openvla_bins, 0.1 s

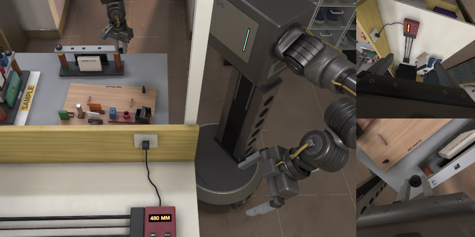R -249 -304 1500, -3 59 81, -91 -35 22, 28. L 169 167 822, -60 49 63, 5 81 -58, 110. Base. Camera 1226, 4 -58 -81

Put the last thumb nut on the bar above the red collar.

121 118 132 129 113 107 43 128 128 128 128 128 128 255 128 128 128
